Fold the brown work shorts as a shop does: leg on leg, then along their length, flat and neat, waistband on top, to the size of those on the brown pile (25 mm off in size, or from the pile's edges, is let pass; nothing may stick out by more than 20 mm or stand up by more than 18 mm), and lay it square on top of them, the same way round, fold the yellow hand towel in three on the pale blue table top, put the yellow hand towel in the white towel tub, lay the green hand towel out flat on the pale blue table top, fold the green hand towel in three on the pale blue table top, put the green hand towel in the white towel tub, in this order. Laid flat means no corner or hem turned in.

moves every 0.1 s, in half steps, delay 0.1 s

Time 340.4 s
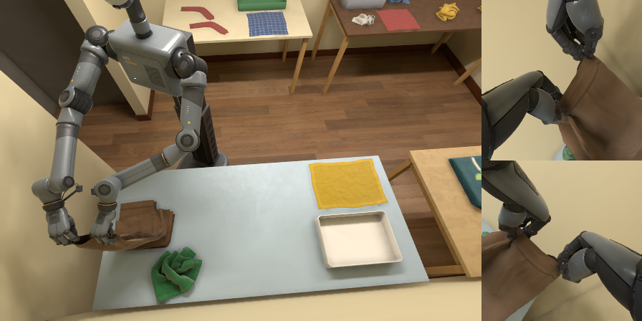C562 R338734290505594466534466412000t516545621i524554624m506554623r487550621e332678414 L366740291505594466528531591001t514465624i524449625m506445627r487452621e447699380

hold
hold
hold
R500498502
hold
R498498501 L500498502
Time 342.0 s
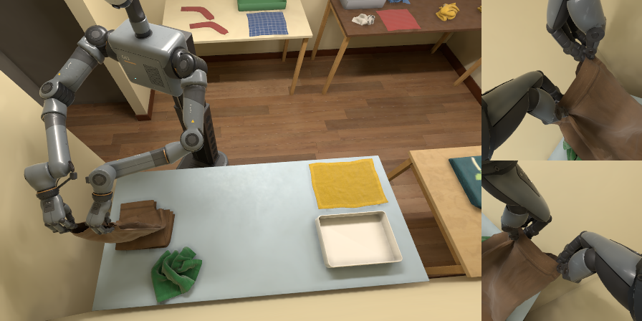C562 R339722302506597477529476407000t516546620i524554624m506554623r487550621e310675423 L367726302505597477532520592001t514465624i524449625m506446627r487452621e453696378

R508460545513502499500 L506458538511504498500
R508460545511504498500 L507458541511504498500
R508460545509504498500 L509456541509502498500e514486493
R510458545509502498500 L509456541509502498500
R513460548509502498500 L510456543509504498500
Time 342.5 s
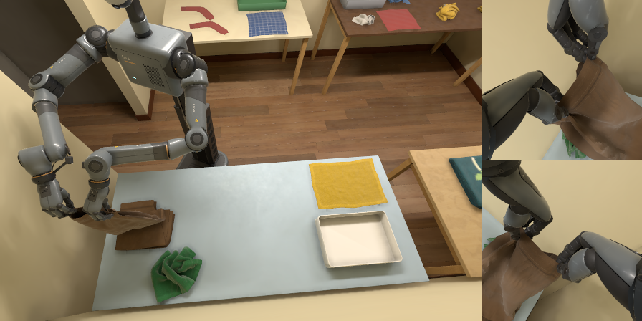C562 R341711315507599486526485405000t516546620i524554624m506554623r487550621e301670429 L369715313506599485535511593001t514465624i524449625m506446627r487452621e457693377

R513462548507502497500 L512458546507504497500
R511468550507502497500e475482521 L512464548507502497500
R511476552509504498500e477482521 L512472548509502498500
R511484552508504500500e479484522 L510482547509504498500
R513490552506502499500 L511490550507504497500
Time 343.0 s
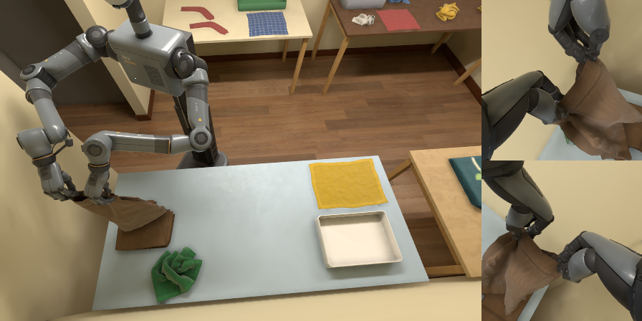C562 R345703328508599492522490403000t516546620i524554624m506554623r487550621e294666436 L372707326508599492538505592001t514465624i524449625m506446627r487452621e461693377

R512494554506502499500 L511492552506502499500
R512494556506502499500 L510492554506502499500
R512494556504502499500 L510496554
R511498552504500499500 L509496549504502499500e511504505
R508498545504500499500 L508498545506502499500
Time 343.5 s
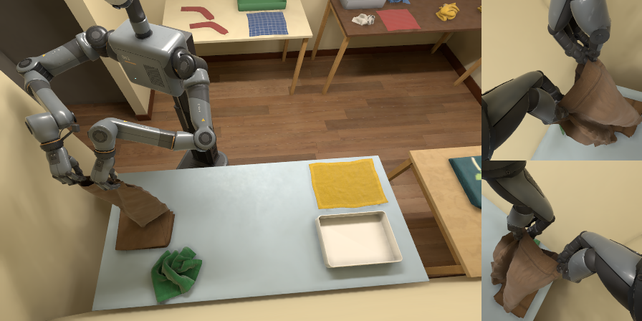C562 R348702343508600496521494402000t516546620i524554624m506554623r487550621e288665444 L375706340508600496540501592001t515465624i524449625m506446627r487452621e464696379

R506498538504502499500 L506498536
R505500530504502499500 L505498530
R505500522 L503498521502500499500
R505498515502500500500 L503498515
R500498508502500500500
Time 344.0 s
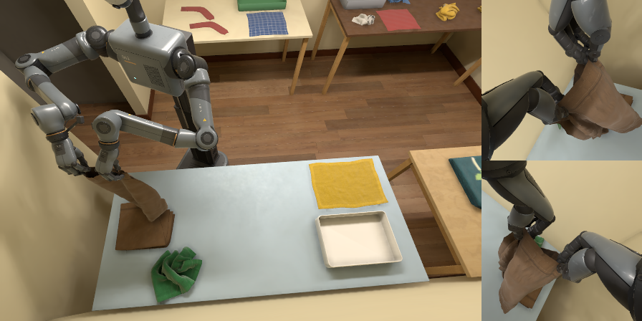C562 R349702351509600499520497402000t516546620i524554624m506554624r487550621e286665448 L377706348508600498541498591001t515465624i524449625m506446627r487452621e465697380

hold
hold
hold
hold
hold
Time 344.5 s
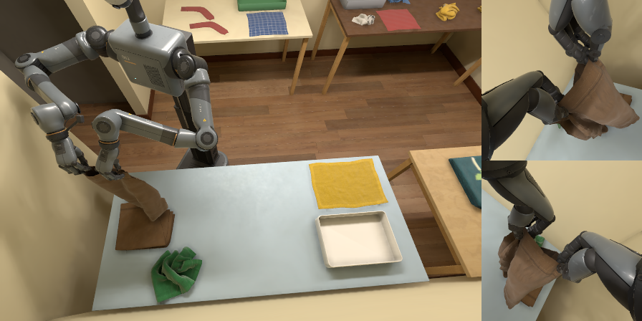C562 R349702351509600499520497402000t516546620i524554624m506554624r487550621e286665448 L377706348509600498541498591001t515465624i524449625m506446627r487452621e465697380

hold
hold
hold
hold
hold
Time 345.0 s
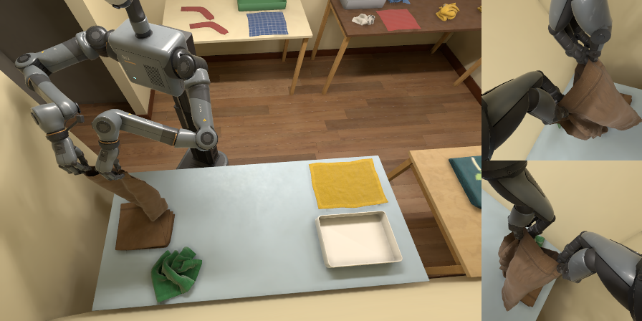C562 R349702351509600499520497402000t516546620i524554624m506554624r487550621e286665448 L377706348509600498541498591001t515465624i524449625m506446627r487452621e465697380

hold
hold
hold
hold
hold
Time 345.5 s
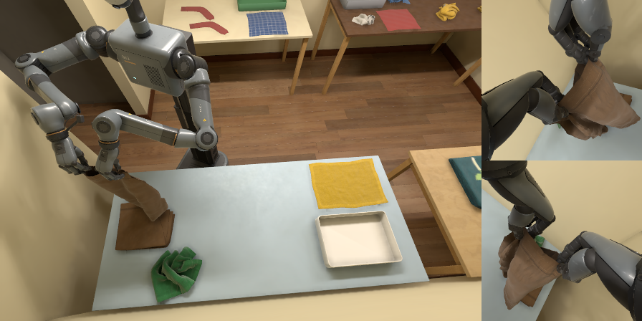C562 R349702351509600499520497402000t516546620i524554624m506554624r487550621e286665448 L377706348509600498541498591001t515465624i524449625m506446627r487452621e465697380

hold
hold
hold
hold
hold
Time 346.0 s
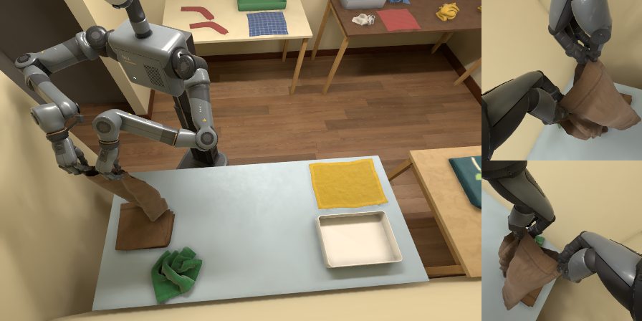C562 R349702351509600499520497402000t516546620i524554624m506554624r487550621e286665448 L377706348509600498541498591001t515465624i524449625m506446627r487452621e465697380

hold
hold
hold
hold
R503498505 L501498506
R504496511 L503496515
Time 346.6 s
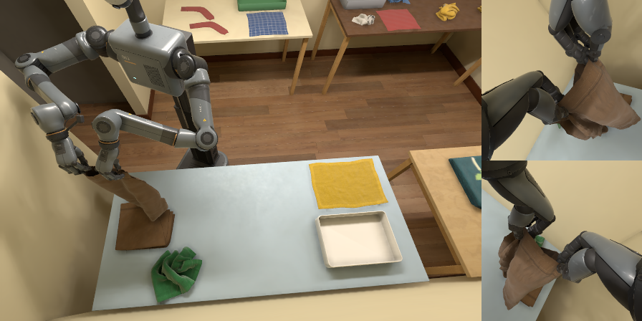C562 R349702351509600499520497402000t516546620i524554624m506554624r487550621e286665448 L377706348509600498541498591001t515465624i524449625m506446627r487452621e465697380

R505494522500498500500 L507494524502500500500
R509494533 L509490533502498500500
R511492540500498500500 L509488541
R511492542500498500500 L510488543500498500500e509490496
R511492542500498500500 L512490544e517476490
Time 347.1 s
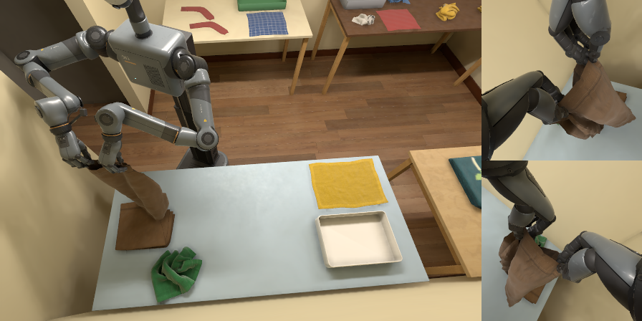C562 R351700360509600499522497402000t516546620i524554624m506554624r487550621e283664453 L379704357508600499540498592001t515465624i524449625m506446627r487452621e466697380

R511490540500496500500 L513490542500498500500e515472489
R509492539 L511488542e511470488
R511492540502498500500 L511488542502498499500e509468486
R509492539502498500500e493484521 L509488541502496499500e509468486
R508492535500498500500 L508490537e509470488
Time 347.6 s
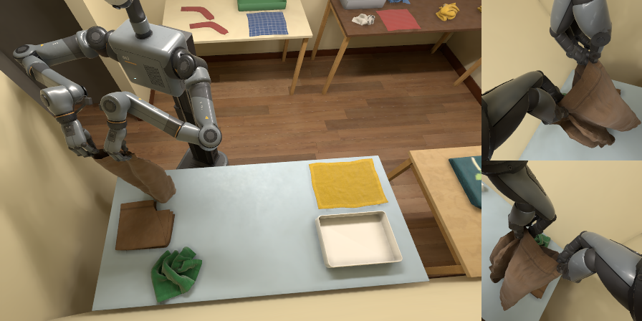C562 R354698370508600499524497403000t516546620i524554624m506554624r487550621e281661459 L382701369509600499537497593001t515465624i524449625m506446627r487452621e470689377

R507494524500498500500 L506492526e508474492
R505496515 L505496515e505482495
Le503490497
hold
L500498500
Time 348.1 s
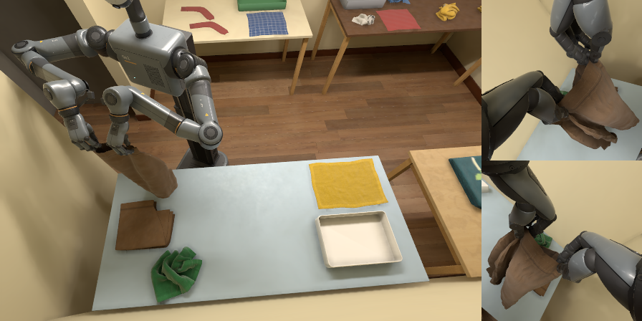C562 R355697374508600499525497403000t516546620i524554624m506554624r487550621e280660462 L383701372509600500537497593001t515465624i524449625m506446627r487452621e471685376

hold
R500500502
hold
hold
hold
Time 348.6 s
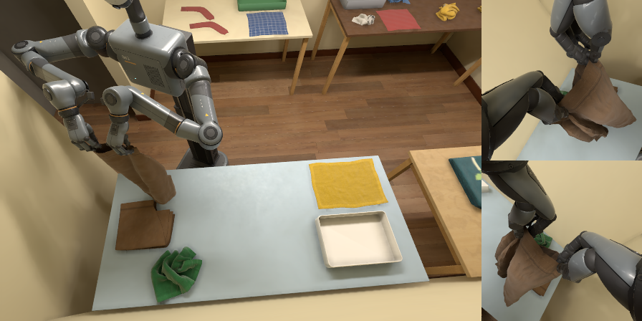C562 R355697374508600500525497403000t516546620i524554624m506554624r487550621e280660462 L383701373509600500537497593001t515465624i524449625m506446627r487452621e471685376

hold
hold
hold
hold
hold
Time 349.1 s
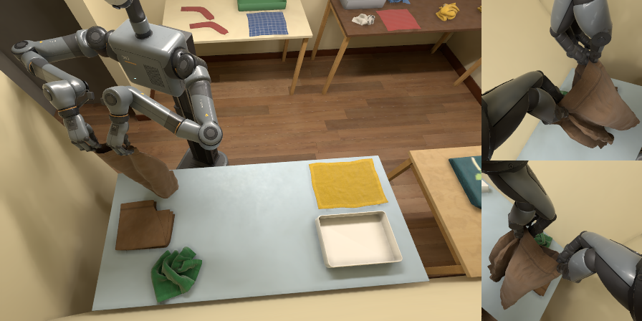C562 R355697374508600500525497403000t516546620i524554624m506554624r487550621e280660462 L383701372509600500537497593001t515465624i524449625m506446627r487452621e471685376

hold
hold
hold
hold
hold
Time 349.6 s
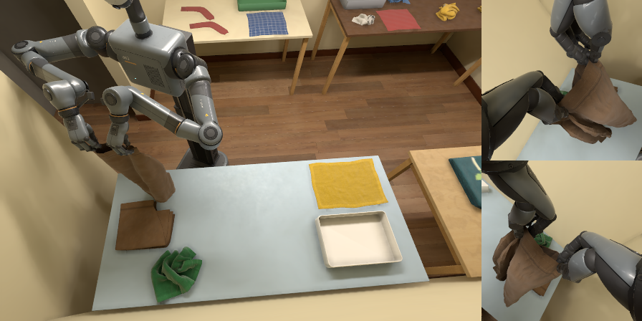C562 R355697374508600500525497403000t516546620i524554624m506554624r487550621e280660462 L383701372509600500537497593001t515465624i524449625m506446627r487452621e471685376

hold
R500500500 L498500501e499492498
R496502499 L496502501e503484495
R492506498 L492504498e501482494
R488508499 L491506496e501486494
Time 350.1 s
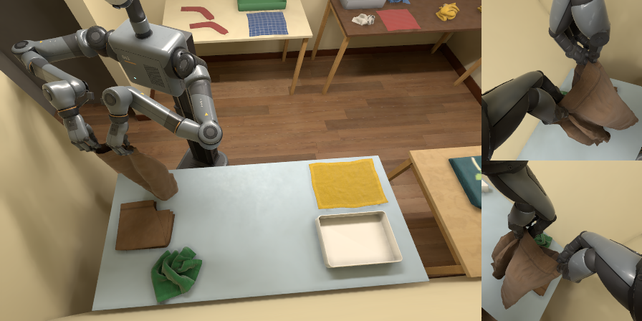C562 R354698374508600500525498403000t516546620i524554624m506554624r487550621e280660462 L382701372509600500537497593001t515465624i524449625m506446627r487452621e471683375

R484512496 L485510494e495492495
R483514494 L481514494
R479518491 L479518491
R476520488500502500500 L478520487
R476522486 L477522484500502502500
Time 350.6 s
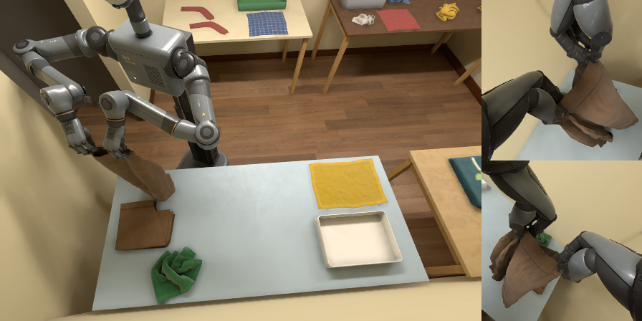C562 R349702371508600500525498403000t516546620i524554624m506554624r487550621e279661464 L377706370509600500537497593001t515465624i524449625m506446627r487452621e468683374

R479526485498502500500 L479524483
R482528479 L482528479
R485530476499502498500 L485528474498502500500
R488532471 L488528471
R489532467496502499500 L490528465496502499500
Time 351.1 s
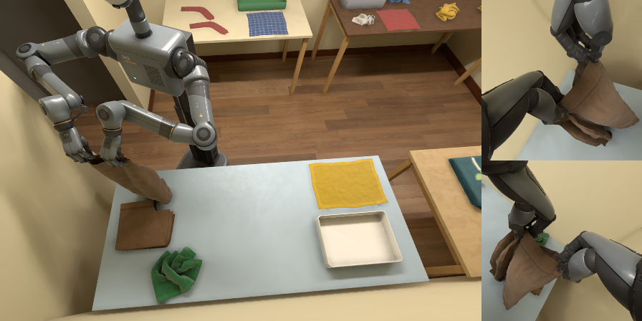C562 R344710365510600499523496403000t516546620i524554624m506554624r487550621e280666463 L372713363509600499538498592001t515465624i524449625m506446627r487452621e467685374

R492530463 L493528461
R493528461496502499500 L493528461498502500500
R493524459 L493526459498502500500
R493524461498502500500 L495522460496500499500
R493522459496502499500 L495520460
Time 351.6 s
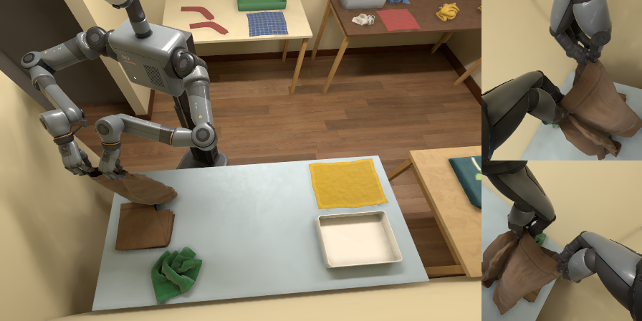C562 R342718354510599496522494403000t516546620i524554624m506554624r487550621e283672457 L370721352510599496539500592001t515465624i524449625m506446627r487452621e466686375

R493520459 L493520459498502501500
R493518459 L493518459498502501500
R493518457498500501500 L495518458498500501500
R494516455496500501500 L496516456498500501500
R496514456e517506469 L496516456496500499500
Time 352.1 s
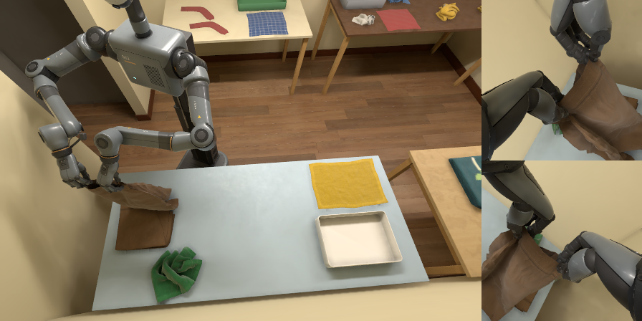C562 R340723343510599494522492403000t516546620i524554624m506554624r487550621e287676449 L368727340510599494540501592001t515465624i524449625m506446627r487452621e465687375

R496510456e517500469 L496510456
R494506455496502501500 L494506455498500501500
R494500455 L494502455
R496500456498500500500 L496500456
R496496454 L498498454
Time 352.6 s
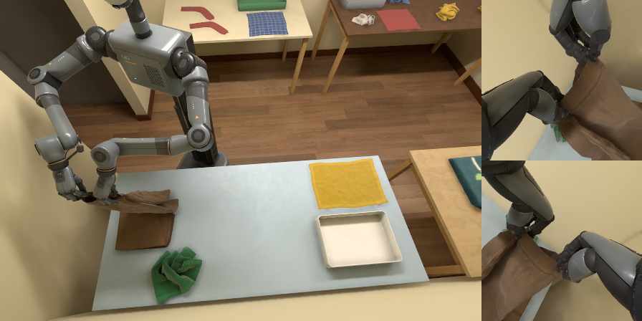C562 R339725330510599492521490403000t516546620i524554624m506554624r487550621e293676440 L366729328510599493540503592001t515465624i524449625m506446627r487452621e461686374

R496498454 L496496454
R496496456 L496496456
R495496460 L497496458
R496494462 L498496463
R497496467 L497494467
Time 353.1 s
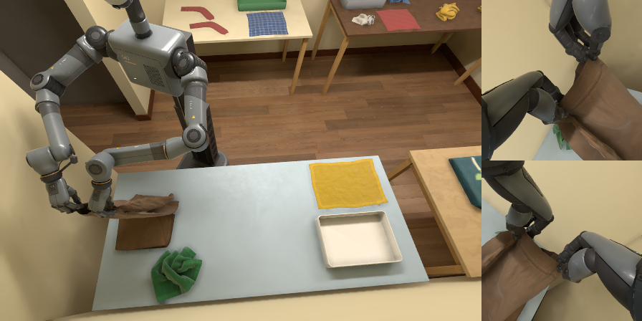C562 R337725318510599492521490403000t516546620i524554624m506554624r487550621e300675431 L366728316510599493540503592001t515465624i524449625m506446627r487452621e457684373

R498494473 L498494473
R499494477 L499494477
R500496482 L498494481
R499496485 L499494485
R498496491 L500496490
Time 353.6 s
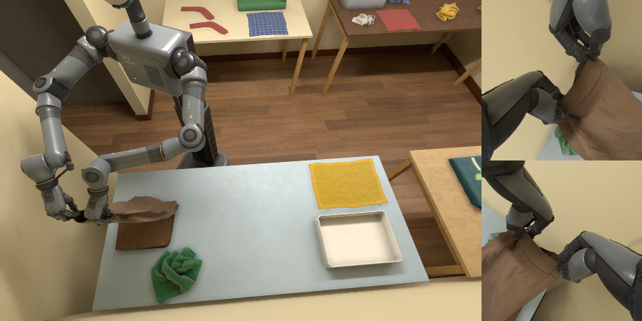C562 R337724312510599492521490403000t516546620i524554624m506554624r487550621e305674426 L365727309509599493540503592001t515465624i524449625m506446627r487452621e454683372

R497496495
R500498498 L500498500
L500498500
hold
hold
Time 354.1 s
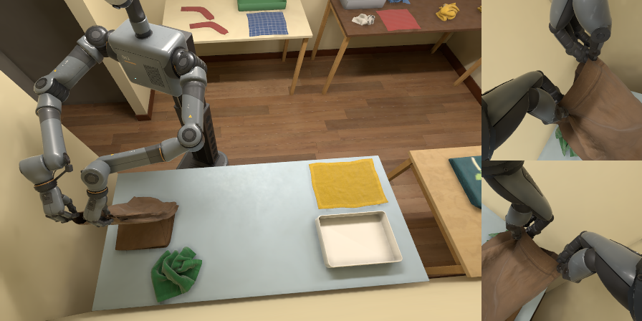C562 R337724311510599492521490403000t516546620i524554624m506554624r487550621e306674426 L365727308509599493540503592001t515465624i524449625m506446627r487452621e454683372

hold
hold
hold
hold
hold
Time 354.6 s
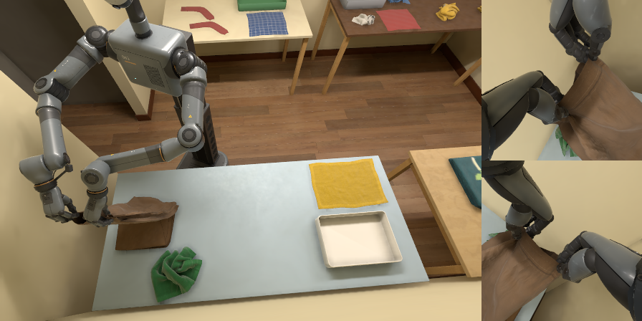C562 R337724311510599492521490403000t516546620i524554624m506554624r487550621e306674426 L365727308509599493540503592001t515465624i524449625m506446627r487452621e454683372

R499498496 L499498496
R496498489 L498498491
R496496481500498500500 L496496483500498500500
R494496474500496502500 L493496476
R493496470500496502500 L492496473498496501500
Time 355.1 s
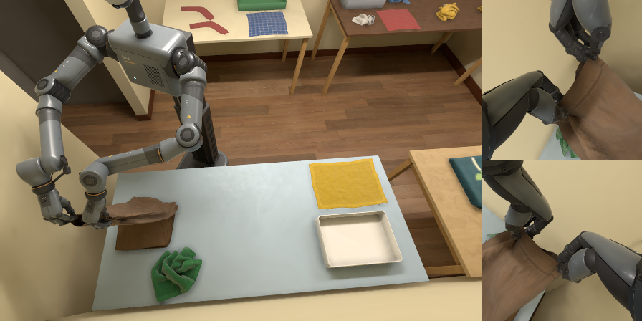C562 R336723307510599492523490403000t516546620i524554624m506554624r487550621e310673422 L364727305510599493539503592001t515465624i524449625m506446627r487452621e451682372

R491498469500498502500 L492496473
R493496470500498502500 L494496474500496502500
R494494472500496502500 L495496476
R495494478 L496496483
R497496487 L497498487498498500500
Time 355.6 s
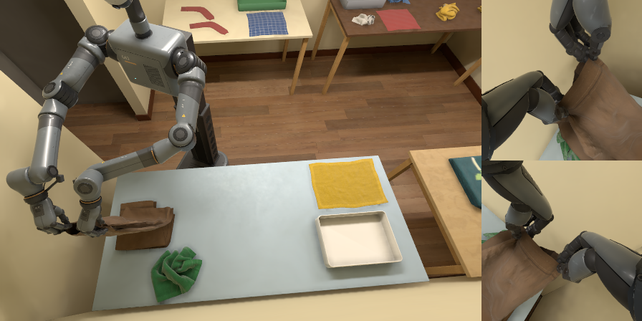C562 R334723299509599493526491404000t516546620i524554624m506554624r487550621e324670415 L362726298508599493536504593001t514465624i524449625m506446627r487452621e445681372

hold
R498500500
R498500501
hold
L502498500
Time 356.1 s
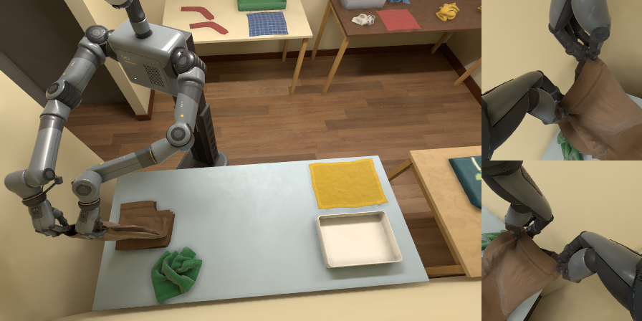C562 R333723298509599492526490404000t516546620i524554624m506554624r487550621e327669413 L362726297509599492535504593001t514465624i524449625m506446627r487452621e444681372

hold
hold
hold
hold
hold
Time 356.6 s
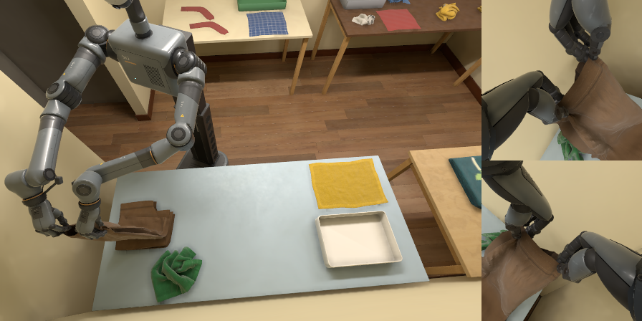C562 R334723298509599492526490404000t516546620i524554624m506554624r487550621e327669414 L362726297509599492535504594001t514465624i524449625m506446627r487452621e444681372

hold
hold
R501496504500498500500 L501496504
R500494508 L500494508
R499492514502498500500 L500490516502498500500e509492496
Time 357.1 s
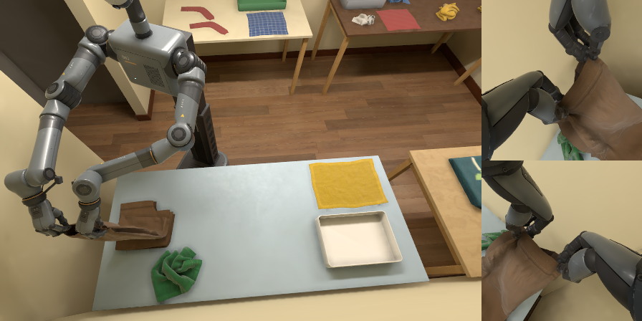C562 R334722299509599493527491404000t516546620i524554624m506554624r487550621e325670414 L362726298509599492535504594001t514465624i524449625m506446627r487452621e445681372

R499490522 L500488525
R500484529502496499500e449494525 L499484531502496499500
R500484535 L500482537502496499500
R501482539502496499500 L500480543502496499500
R500484543502494499500 L502482546502496499500
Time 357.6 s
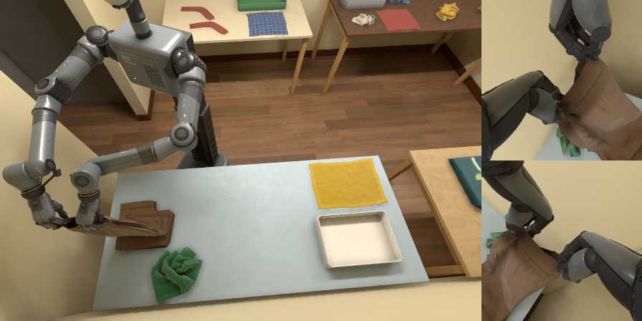C562 R333719307509599495529492405000t516546620i524554624m506554624r487550621e311669421 L362722306509599494532502595001t514465624i524449625m506446627r487452621e449680371

R500484543502494499500 L502484546502496499500
R501488541503494497500 L500486545504496499500
R503488542503494497500 L500486545504496499500
R501492541504496499500 L500488545502496499500
R501494541504496499500 L502490546502496499500
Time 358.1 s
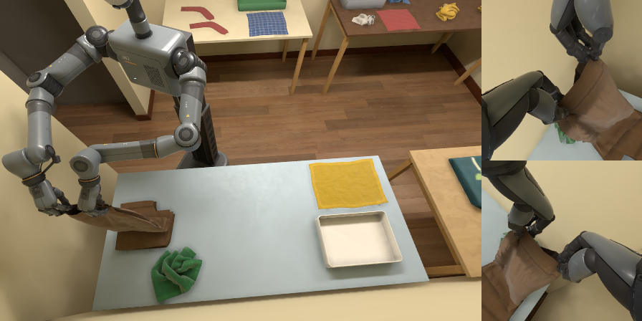C562 R334716318510599498534494406000t516546620i524554624m506554624r487550621e301669429 L362719319510599497528500596001t514465624i524449625m506446627r487452621e451681371

R502494544502496499500 L501492548502496499500e506498499
R502494544502496499500 L501492548504496499500
R502492544502496499500 L501492548504496499500
R503496542502496499500 L502494546502496499500
R501498539502496499500 L500494543502498499500
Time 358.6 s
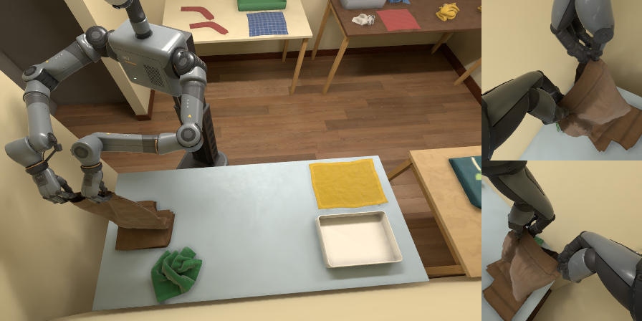C562 R334714330511599500537495407000t516546620i524554624m506554624r487550621e293669438 L363717331511599499524498597001t514465624i524449625m506446627r487452621e453682372

R501498533 L500496537502498499500
R500498525502498499500 L501498529502498499500
R502498517 L502498519
R502500511 L502498511
R501500504
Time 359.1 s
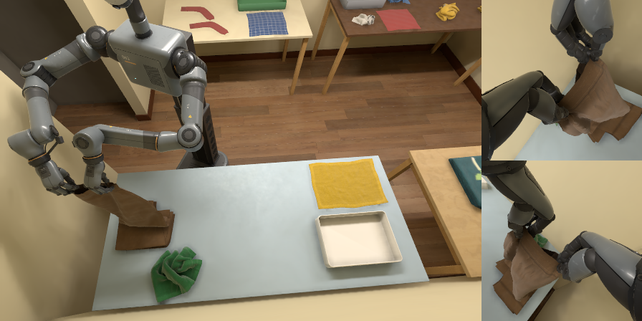C562 R334714336512599501538496408000t516546620i524554624m506554624r487550621e290669442 L363717338512599501523496597001t514465624i524449625m506446627r487452621e453683372

hold
R500498500
hold
L500498502
hold
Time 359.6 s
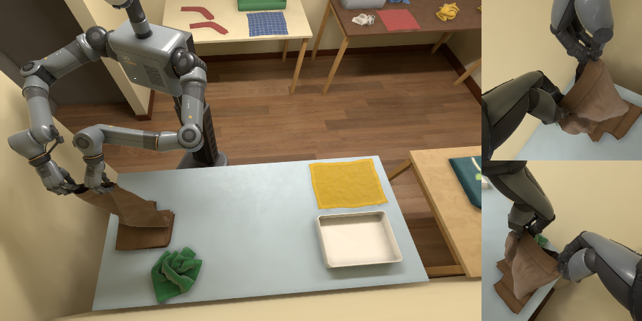C562 R334714336512599501538496408000t516546620i524554624m506554624r487550621e290669442 L363717338512599501523496597001t514465624i524449625m506446627r487452621e453683372

hold
hold
hold
hold
hold
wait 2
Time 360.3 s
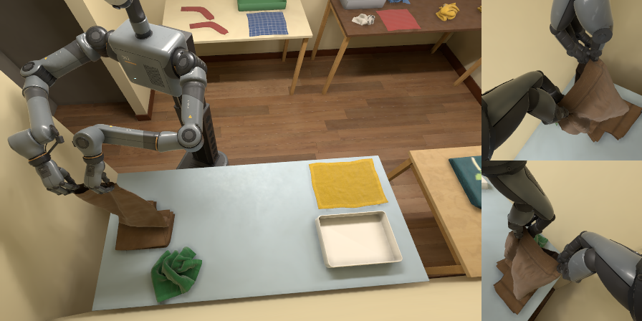C562 R334714336512599501539496408000t516546620i524554624m506554624r487550621e290669442 L363717338512599501523496597001t514465624i524449625m506446627r487452621e453683372

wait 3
R501496502 L501494502
R503490507 L503490505
R506480512500502502500 L504480509500502500500
R507472516 L507472512
R512464521502504500500e491476510 L510464517500504502500
R514460528502506500500 L513460524500506502500
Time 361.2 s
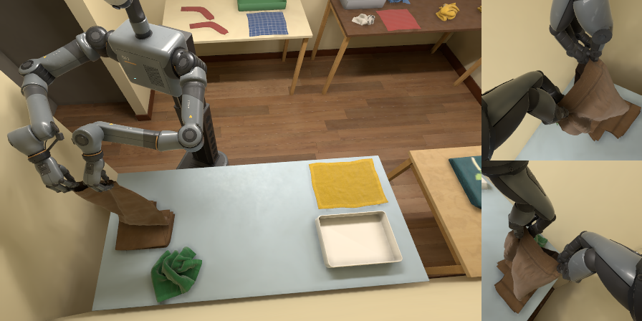C562 R335709338511599501537497407000t516546620i524554624m506554624r487550621e288666444 L364712340512599501524496597001t514465624i524449625m506446627r487452621e455682372

R515460532500506502500 L515460526502506500500
R519466535500506502500 L516466530502506500500
R518474537500506502500 L516474530
R516482537 L517482533500504500500
R518488539502504500500 L516486537500504500500
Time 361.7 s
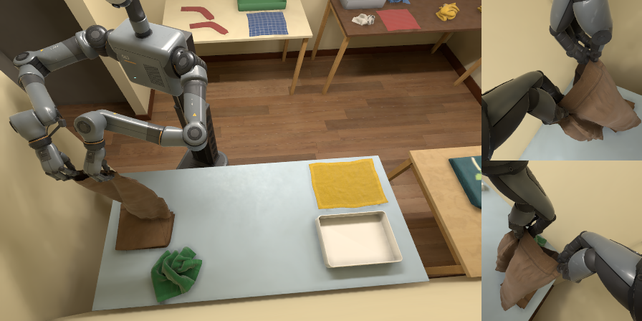C562 R340700347510600500532497405000t516546620i524554624m506554624r487550621e285662450 L368704347511599500529497596001t514465624i524449625m506446627r487452621e459681372

R519488541 L518490537501504502500e518498500
R521490544500504500500e488488526 L520492539e518496500
R522492546 L521490542500504500500e521486499
R521492550500502502500 L520490546500504500500e525476498
R523494552501504502500 L520492548500504500500e518486500
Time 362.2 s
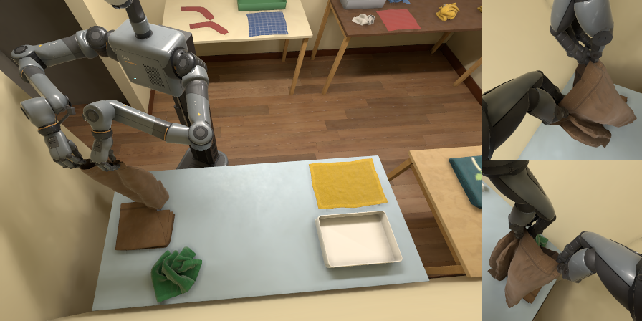C562 R345698359509600500529497404000t516546620i524554624m506554624r487550621e281660457 L374702358510600500533497594001t514465624i524449625m506446627r487452621e466678372

R521494550 L520494548e518498502
R520498548502502500500 L521496544502502500500
R517498541500502500500 L518498539502504500500
R515498532500502500500 L513498532
R511500523 L510498521
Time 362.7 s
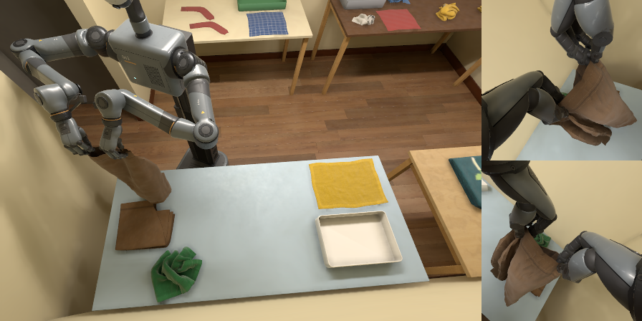C562 R351697371508600499526497404000t516546620i524554624m506554624r487550621e280658463 L379701370509600500536497593001t514465624i524449625m506446627r487452621e469679373

R505500513 L505498513
hold
hold
R502500500
R502500500500502500500
